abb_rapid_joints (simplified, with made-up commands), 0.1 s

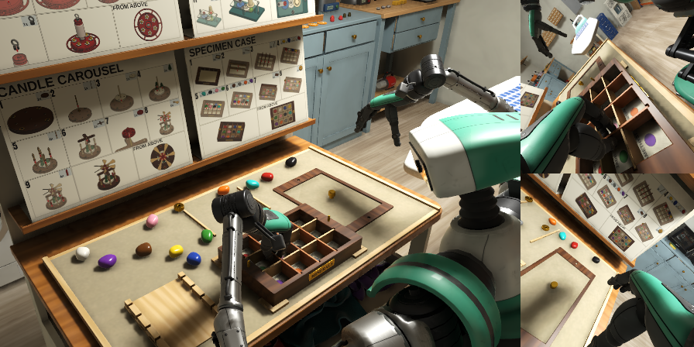R joints 145 73 -83 120 91 -92 47, 497 -255 185, 2 1 -100, 100 1 2, 96, tips 15 -12 123, 21 106 124, 4 106 125, -13 107 122, -28 104 102. L joints 85 69 -45 118 116 -77 -49, 475 170 47, 14 -9 -99, 6 99 -8, 5, tips 15 -36 125, 24 -55 126, 5 -56 126, -10 -43 56, -22 -42 51. Torso joints 80. Base. Camera -51 763 709, 60 -62 -50, -72 -70 1
T_ROB_R: MoveAbsJ [145.2,73.0,-83.4,120.2,90.6,-92.4,46.9], v10, fine, tool0;
T_ROB_R: g_MoveTo 96.0;
T_ROB_R: Set_thumb [15.0,-12.1,123.1];
T_ROB_R: Set_index [21.1,105.7,124.2];
T_ROB_R: Set_middle [4.0,106.3,125.3];
T_ROB_R: Set_ring [-12.5,106.8,121.6];
T_ROB_R: Set_little [-28.2,104.4,102.2];
T_ROB_L: MoveAbsJ [84.5,69.2,-45.1,118.0,116.3,-77.1,-49.1], v10, fine, tool0;
T_ROB_L: g_MoveTo 4.5;
T_ROB_L: Set_thumb [14.9,-36.2,124.9];
T_ROB_L: Set_index [23.5,-55.3,126.1];
T_ROB_L: Set_middle [5.5,-56.1,125.9];
T_ROB_L: Set_ring [-10.5,-42.9,55.6];
T_ROB_L: Set_little [-22.0,-41.5,50.9];
Set_torso [80.4];
Set_base [0.0,0.0,0.0];

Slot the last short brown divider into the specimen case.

T_ROB_R: Set_thumb [14.9,-11.9,123.1];
T_ROB_R: Set_index [21.1,105.6,124.2];
T_ROB_R: Set_middle [3.9,106.2,125.3];
T_ROB_R: Set_ring [-12.6,106.7,121.6];
T_ROB_R: Set_little [-28.2,104.3,102.2];
T_ROB_L: MoveAbsJ [87.4,67.6,-43.8,116.5,117.2,-80.2,-46.9], v150, fine, tool0;
T_ROB_L: g_MoveTo 13.3;
T_ROB_L: Set_thumb [15.0,-31.9,124.9];
T_ROB_L: Set_index [23.9,-61.1,125.6];
T_ROB_L: Set_middle [5.5,-60.9,125.5];
T_ROB_L: Set_ring [-10.5,-41.3,59.7];
T_ROB_L: Set_little [-21.5,-39.9,53.9];
